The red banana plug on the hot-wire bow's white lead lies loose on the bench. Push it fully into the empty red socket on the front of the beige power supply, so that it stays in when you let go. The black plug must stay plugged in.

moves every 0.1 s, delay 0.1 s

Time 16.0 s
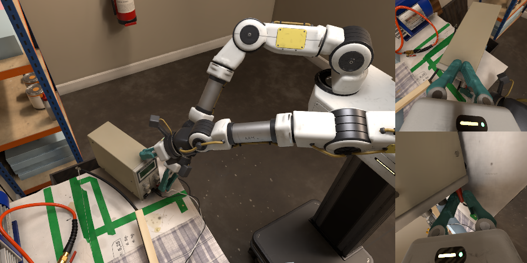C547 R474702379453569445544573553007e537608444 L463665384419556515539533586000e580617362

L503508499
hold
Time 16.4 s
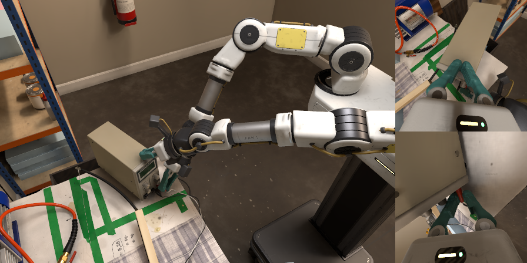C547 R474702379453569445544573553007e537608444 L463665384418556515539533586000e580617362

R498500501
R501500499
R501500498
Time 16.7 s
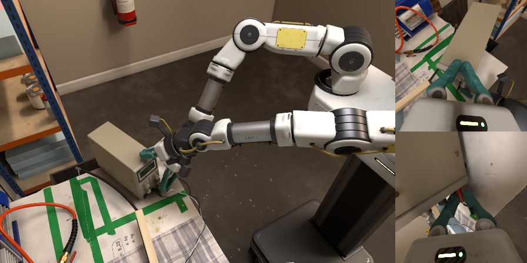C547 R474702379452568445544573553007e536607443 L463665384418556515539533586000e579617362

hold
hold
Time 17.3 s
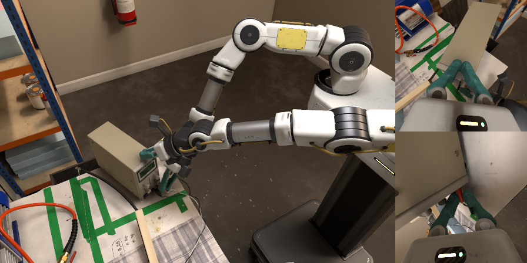C547 R474702379452568445544573553017e536606442 L463665384419556515539533586000e579616362

R501499500 L503507499
R505496500 L504503499
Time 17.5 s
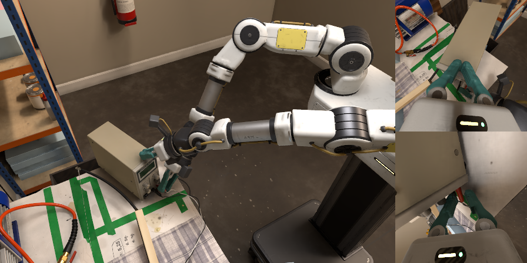C547 R475702379452568445544573553014e536606442 L463665384419556515539533586000e579616362

R511492501 L505497498
R521484502 L508485496
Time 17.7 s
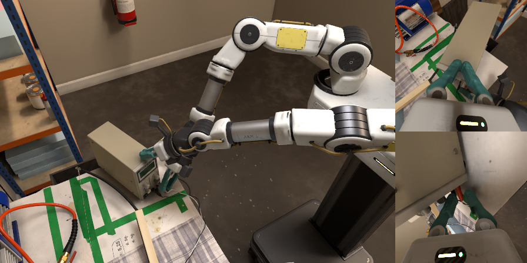C547 R476701379452568445544573553014e537603441 L463665384419557515539533586000e579613361

R531478504500500500516 L511473493
R536473505 L515465492
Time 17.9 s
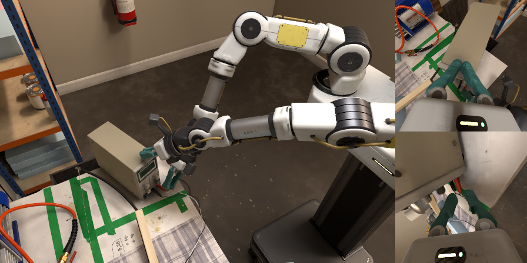C547 R481697380452568445544573553014e538596440 L464660383419557515539533586000e579604360

R537474506500500500525 L517467491
R531478504 L516473491
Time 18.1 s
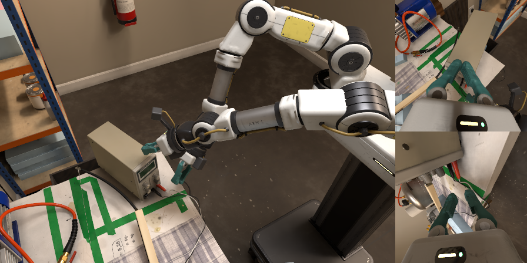C547 R489691381452568445544573553024e540588440 L467654381419557515539533586000e581594359

R525483503500500500516 L513480491
R518488501 L509487493
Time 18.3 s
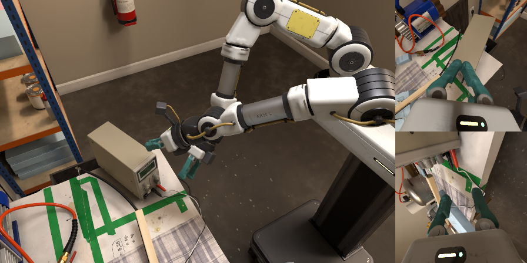C547 R494688382451568445544573552040e542583440 L470649380419557515539533586000e583588358

R513492501 L507492496
R507495500 L505495498
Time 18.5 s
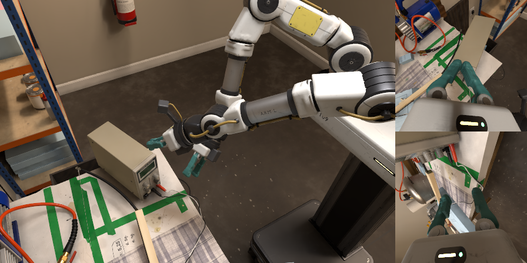C547 R497686383451568445544573553040e543580439 L471648379419557515539533586000e584586357

hold
hold
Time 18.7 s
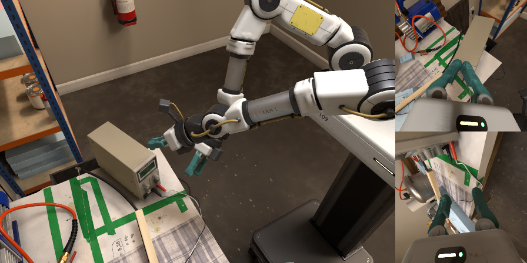C547 R497685383452568445544573553040e543580440 L471647378419557515539533586000e584585357

hold
hold
hold
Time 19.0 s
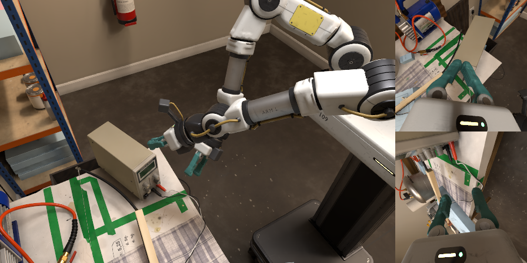C547 R497686383452568445544573552040e543580440 L471647378419557515539533586000e584585357

R503499499 L503498499
hold
hold
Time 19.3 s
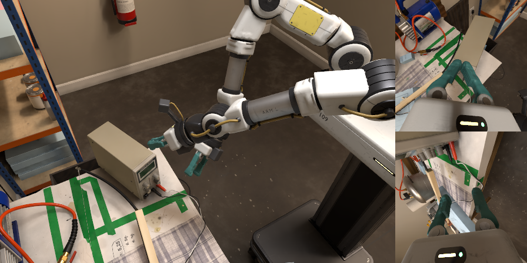C547 R497686383452568445544573552040e543580439 L472647378419557515539533586000e584585357

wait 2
L503499500
hold
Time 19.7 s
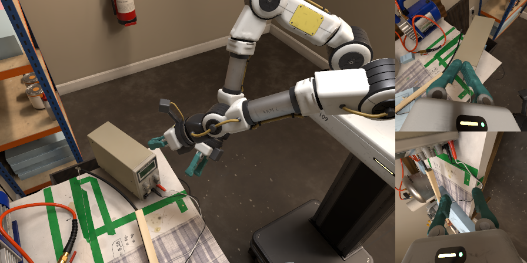C547 R497686383452568445544573553040e543580439 L472647378419557515539533586000e584585357

L502499500
hold
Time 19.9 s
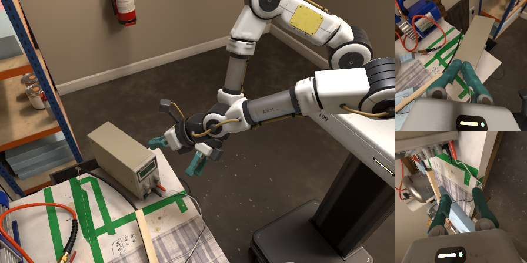C547 R497686383452568445544573552040e543580439 L472647378419557515539533586000e584584357

hold
hold
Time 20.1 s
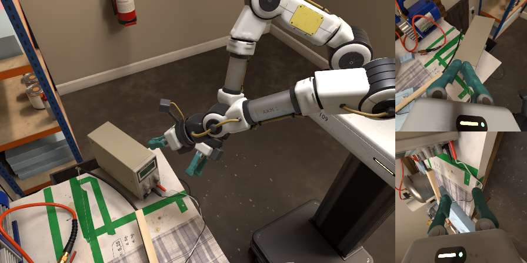C547 R497686383452568445544573552040e543580439 L472647378419557515539533586000e584585357

hold
hold
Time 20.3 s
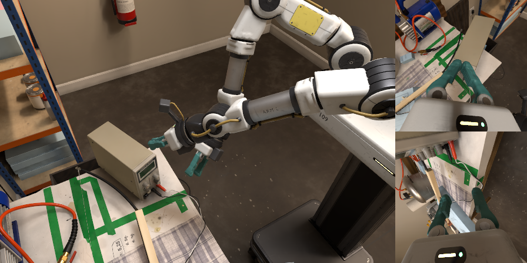C547 R497686383452568445544573552040e543580439 L472647378419557515539533586000e584585357

hold
hold
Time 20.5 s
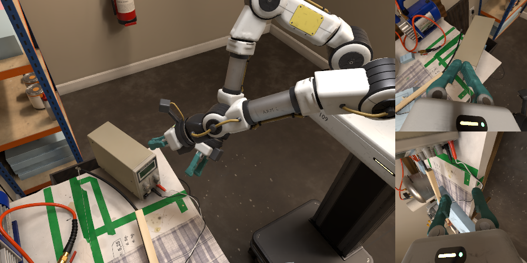C547 R497686383452568445544573552040e543580439 L472647378419557515539533586000e584585357

hold
hold
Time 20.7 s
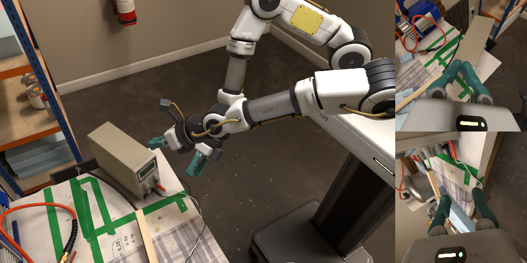C547 R497686383452568445544573552040e543580439 L472647378419557515539533586000e584585357

done
